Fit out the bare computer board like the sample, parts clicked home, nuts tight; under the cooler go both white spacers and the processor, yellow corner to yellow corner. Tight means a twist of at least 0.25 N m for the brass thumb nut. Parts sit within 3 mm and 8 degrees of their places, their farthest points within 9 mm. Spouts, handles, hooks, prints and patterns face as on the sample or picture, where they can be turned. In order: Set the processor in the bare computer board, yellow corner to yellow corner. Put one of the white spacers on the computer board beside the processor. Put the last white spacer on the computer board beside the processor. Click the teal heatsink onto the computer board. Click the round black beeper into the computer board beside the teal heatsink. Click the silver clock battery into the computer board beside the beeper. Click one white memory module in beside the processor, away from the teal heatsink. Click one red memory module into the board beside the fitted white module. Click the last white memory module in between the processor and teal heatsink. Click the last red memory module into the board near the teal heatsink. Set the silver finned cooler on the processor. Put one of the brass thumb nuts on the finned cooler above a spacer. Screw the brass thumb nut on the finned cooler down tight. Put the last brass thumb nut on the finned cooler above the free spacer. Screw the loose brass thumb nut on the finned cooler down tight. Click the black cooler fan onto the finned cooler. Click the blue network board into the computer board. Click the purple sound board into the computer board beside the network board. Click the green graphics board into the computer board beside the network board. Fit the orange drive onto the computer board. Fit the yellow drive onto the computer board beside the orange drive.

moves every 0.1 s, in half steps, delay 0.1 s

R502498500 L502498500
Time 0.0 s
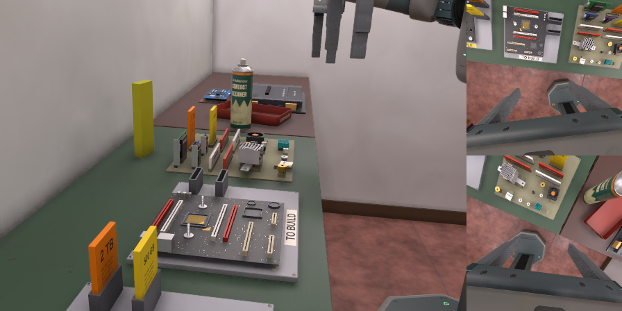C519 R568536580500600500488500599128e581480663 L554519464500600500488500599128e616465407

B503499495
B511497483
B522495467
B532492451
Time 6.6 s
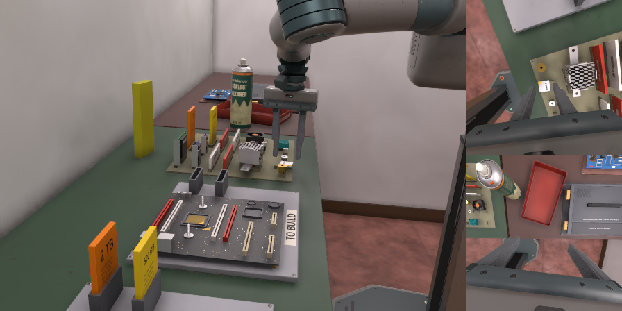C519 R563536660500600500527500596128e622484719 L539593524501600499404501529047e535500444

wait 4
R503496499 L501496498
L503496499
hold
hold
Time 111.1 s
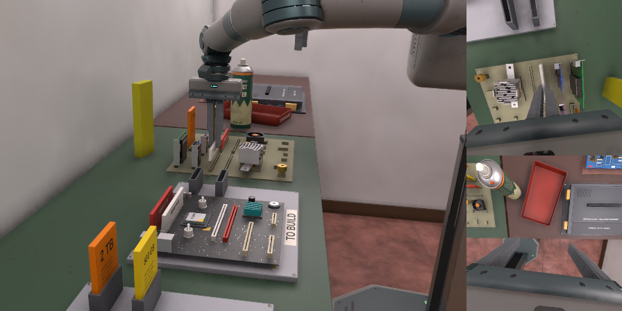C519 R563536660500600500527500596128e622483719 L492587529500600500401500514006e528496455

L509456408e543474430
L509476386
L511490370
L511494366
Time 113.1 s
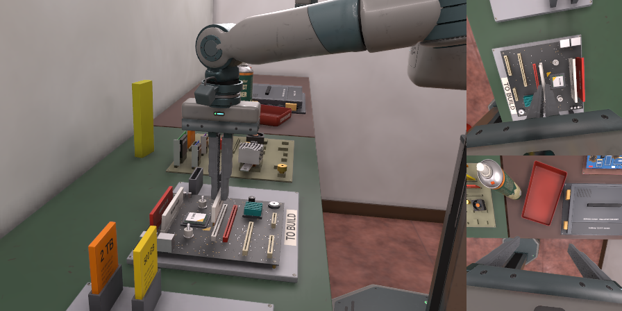C519 R563536660500600500527500596128e622483719 L499584437501600500401500514006e576497407

hold
hold
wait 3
L503496504
hold
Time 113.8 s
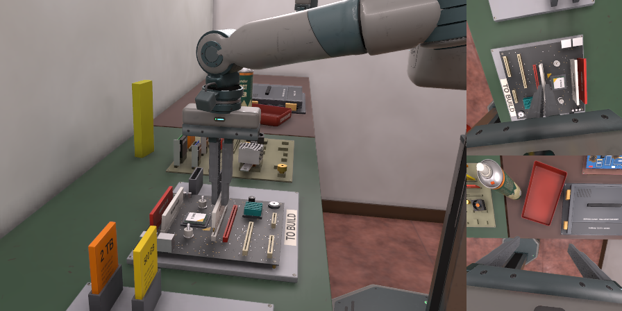C519 R563536660500600500527500596128e622483719 L499585437500600500401500514006e576497407

hold
hold
L501500503
L502502501
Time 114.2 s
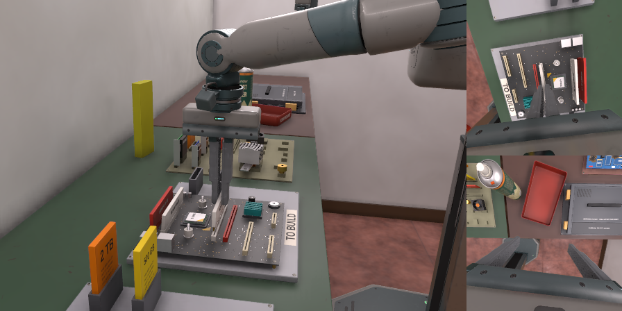C519 R563536660500600500527500596128e622483719 L499585437500600500401500514006e576497407

L502506501
L504508502
L504510502
L504512502
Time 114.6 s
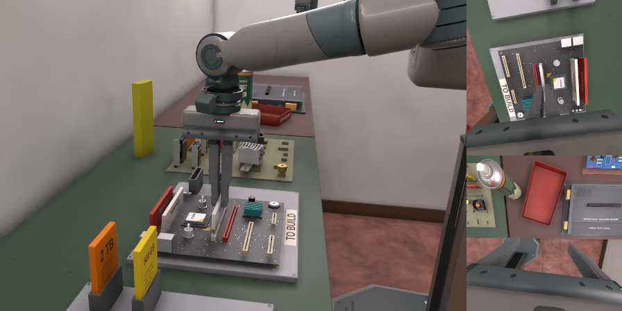C519 R563536660500600500527500596128e622483719 L499587438500600500401500514006e575497408

L502516501
L502522501
L502528501
L502530501
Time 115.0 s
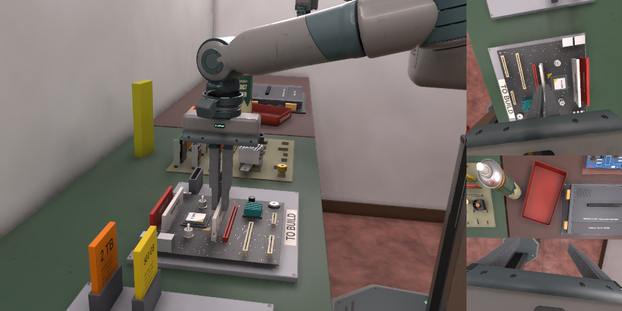C519 R564536660500600500527500596128e622483719 L499589437500600500401500514006e575498408

L502530501
L502534501
L502538501
L502540501
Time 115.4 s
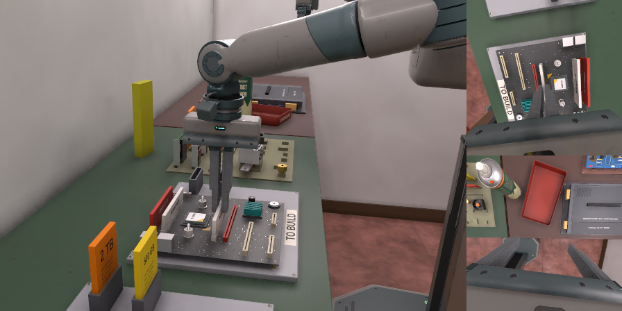C519 R564536660500600500527500596128e622483719 L499589437500600500401500514006e574498408

L503542499
L503544499
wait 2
L502534501
L502522501
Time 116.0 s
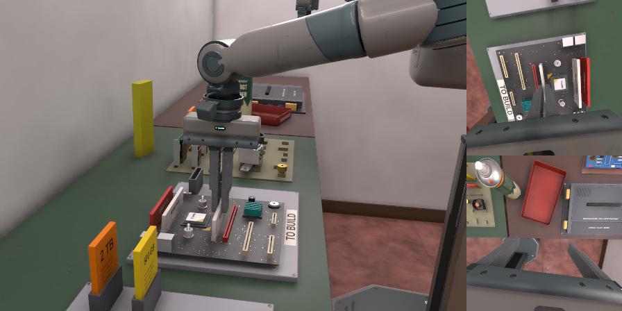C519 R564536660500600500527500596128e622483719 L499589438500600500401500514006e574498408

L502508501
L502498501500500500500
L502496501
hold
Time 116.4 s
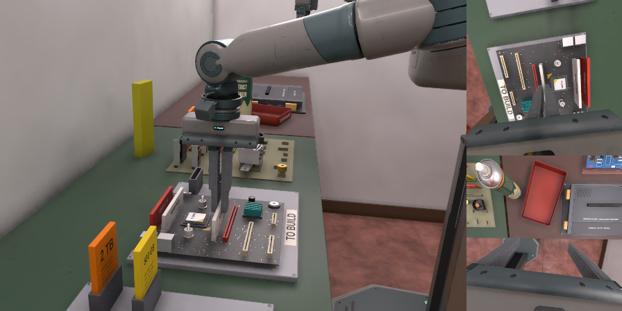C519 R563536660500600500527500596128e622483719 L499589438501600500401501514006e574498408

hold
hold
hold
hold
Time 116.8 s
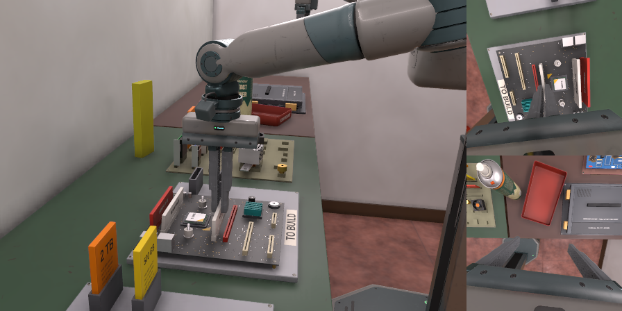C519 R563536660500600500527500596128e622483719 L499589437501600500401501514006e575498408

L501496503500500500510
L502496501500500500507
hold
hold
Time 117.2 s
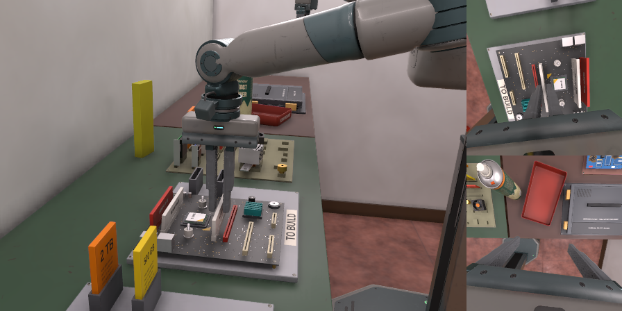C519 R563536660500600500527500596128e622483719 L498589438501600500401501514013e575498408

L504498502
hold
L504490502
L502478501
L501462507
L502452519
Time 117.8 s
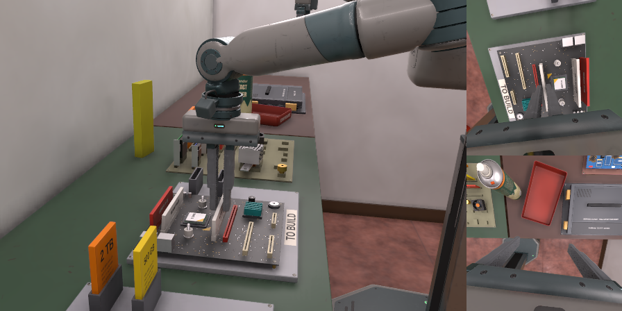C519 R563536660500600500527500596128e622483719 L499587438501600500401501514013e575497408

L503456542
L502470571e473488513
Re500498500 L502484600e456488525
L502494623e442488533
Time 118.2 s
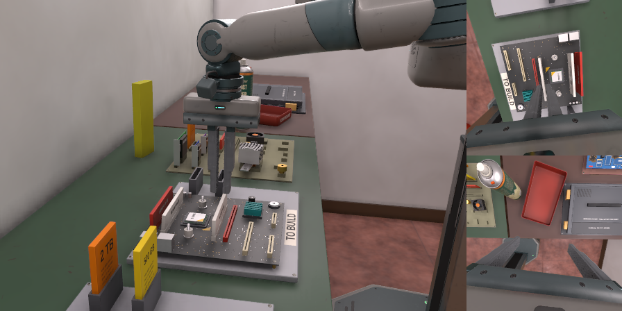C519 R563536660500600500527500596128e622483719 L498580446500600500401500514013e572496409

L502496636e434488540
L502494640
L503494643
L504496641
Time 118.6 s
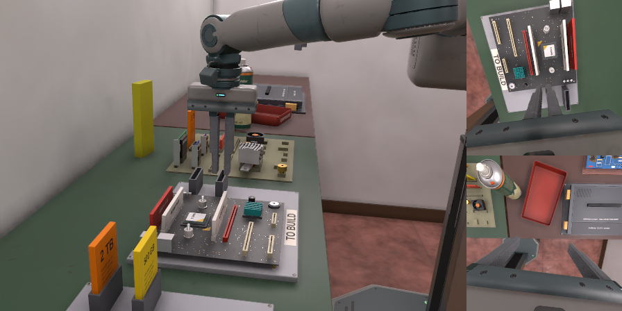C519 R563536660500600500527500596128e622483719 L498580465500600499401500514013e564494414

L503496643
L501496642
L501496642502500501503e416494585
L504496641e417492592
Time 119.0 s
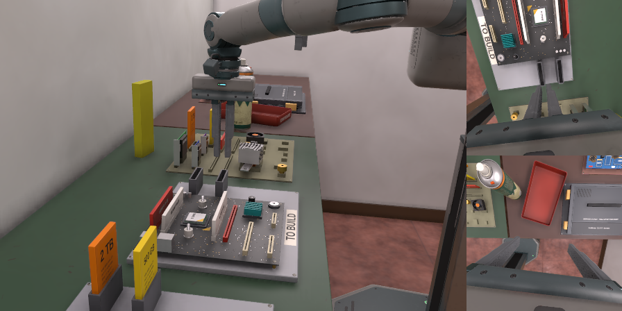C519 R563536660500600500527500596128e622482719 L498580490501600499401501514013e550494425

Re496508500 L504496641e421490597
L504496641e425492603
Re495508497 L502498640
L501494642
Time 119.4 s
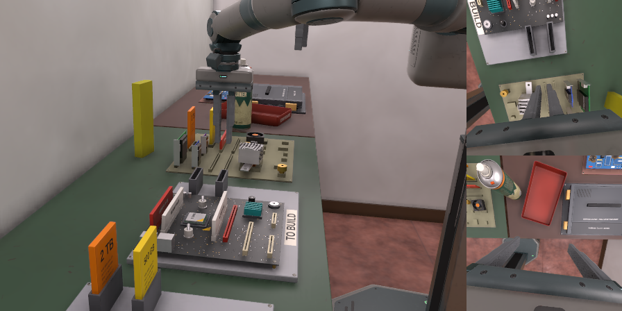C519 R563536660500600500527500596128e622484719 L498580517500600500401500514016e533491446

L501494642
L502498640
L502498640
L500496640
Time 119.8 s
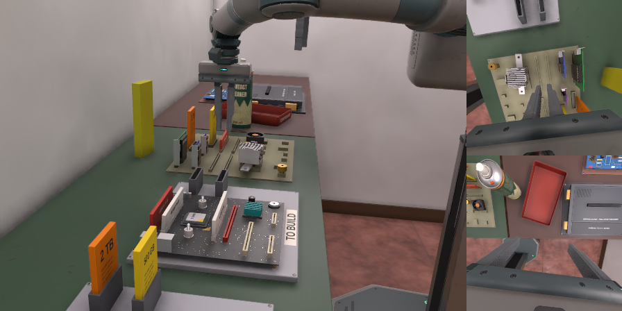C519 R563536660500600500527500596128e622483719 L498579542501600499401501514016e523491467

L501496629
L502496614
L503500587
L502508557
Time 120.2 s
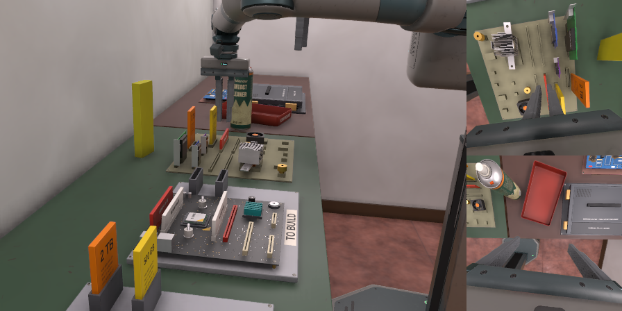C519 R563536660500600500527500596128e622483719 L498579564501600499401501514016e518492485

L502512530
hold
hold
hold
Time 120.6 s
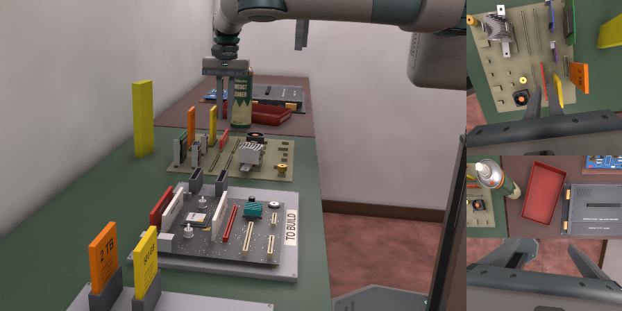C519 R563536660500600500527500596128e622483719 L498580570500600500401501514016e518493489

hold
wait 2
L500500496
L501500494
hold
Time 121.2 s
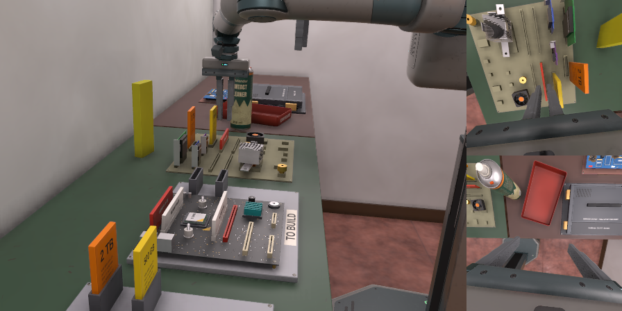C519 R563536660500600500527500596128e622483719 L498581570500600500401500514016e518494489

hold
hold
L502508496
L502520496499500502500
L502536496
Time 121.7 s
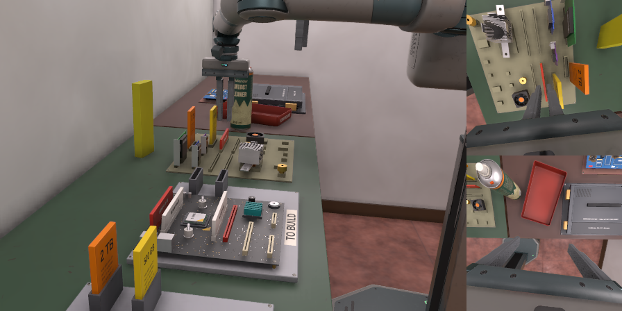C519 R563536660500600500527500596128e622483719 L498581569500600500401500514016e518494489

L503548499
L503548499
L501542498
L501534498
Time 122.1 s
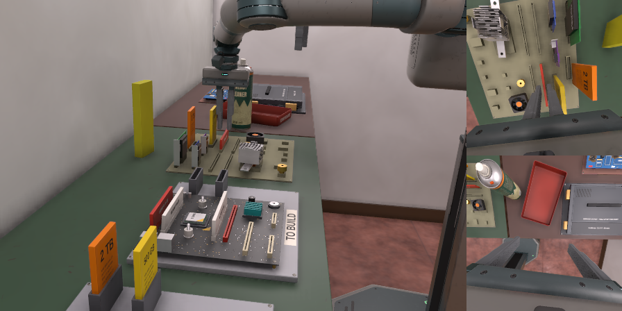C519 R563536660500600500527500596128e622483719 L498589569500600499401500514016e518499490

L503526499
L503516499
hold
hold
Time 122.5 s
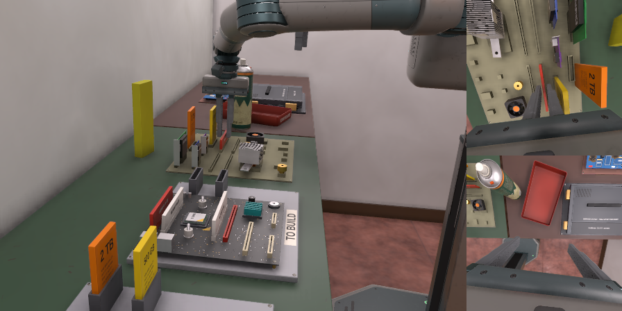C519 R563536660500600500527500596128e622483719 L498593569500600499401500514016e518501490

L502498496500500500485
hold
hold
hold
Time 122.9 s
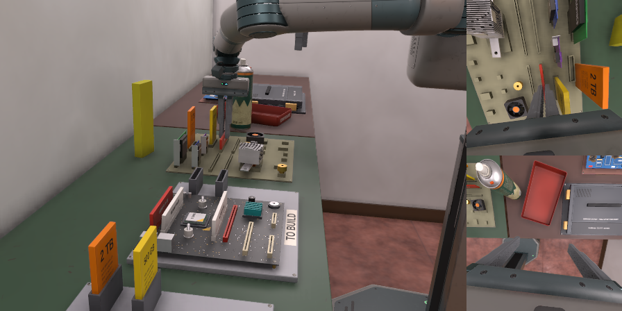C519 R563536660500600500527500596128e622483719 L498594569500600499401500514006e518501490

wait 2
L501486498
L502470496
L502444492e500464491
L502424483
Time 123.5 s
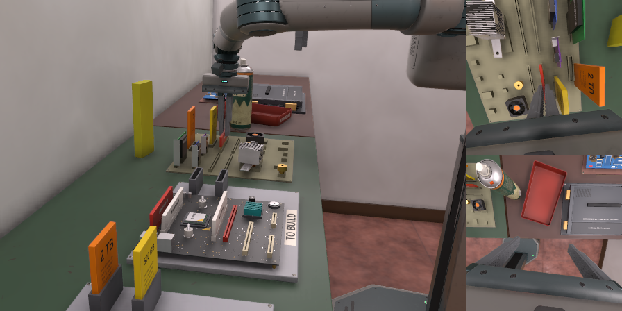C519 R563536660500600500527500596128e622483719 L498590569500600499401500514006e518499489

L502416461
L505424433
L507448400
L507470378
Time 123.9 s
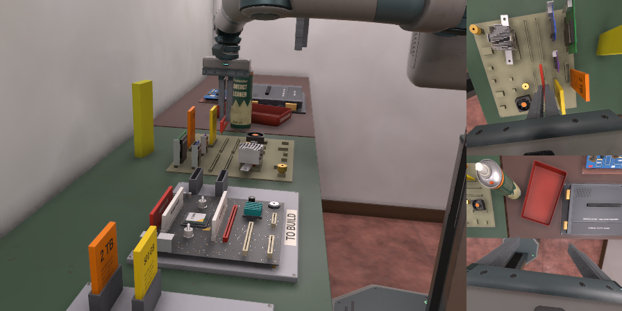C519 R563536660500600500527500596128e622483719 L498577560499600500401499514006e520491479

L507488364
L507494360e544498379
L509498361e550494386
L509500361
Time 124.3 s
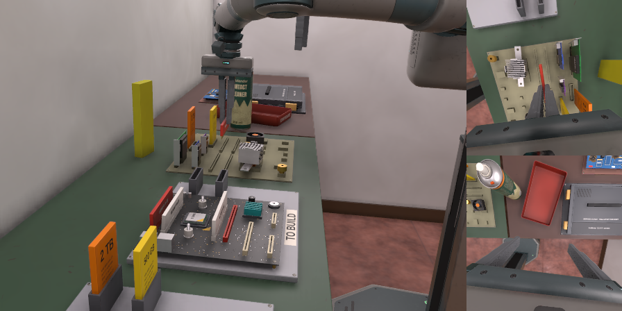C519 R563536660500600500527500596128e622483719 L499576539499600500401499514006e525490463

L509500361
L509498361
L507498360
L509498361e576504404
